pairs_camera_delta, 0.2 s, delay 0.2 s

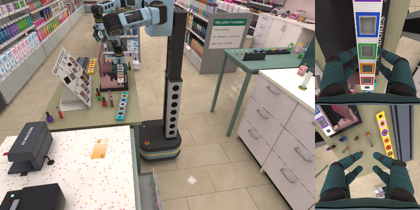R -458 -529 1510, -4 81 58, -98 -15 14, 24, tips 19 -20 131, 19 20 131, -19 20 131, -19 -20 131. L -282 -244 1411, -3 81 58, 98 -8 16, 35, tips 19 25 130, 19 -26 131, -19 -26 131, -19 25 131. Base. Camera 1610, 3 -81 -58

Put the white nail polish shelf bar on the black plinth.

R: position x=+0 y=+0 z=+0 rotation rx=+0.1 ry=+0.0 rz=+0.0 grip=+1 thumb thumb_x=+0 thumb_y=+0 thumb_z=+0 index index_x=+0 index_y=+0 index_z=+0 middle middle_x=+0 middle_y=+0 middle_z=+0 ring ring_x=+0 ring_y=+0 ring_z=+0 | L: position x=-2 y=+9 z=+6 rotation rx=+0.1 ry=+0.0 rz=+0.0 grip=-15 thumb thumb_x=+0 thumb_y=-29 thumb_z=-13 index index_x=+0 index_y=+46 index_z=-28 middle middle_x=+0 middle_y=+46 middle_z=-28 ring ring_x=+0 ring_y=-45 ring_z=-27 | base forward=+0 left=+0 turn_left=+0.0
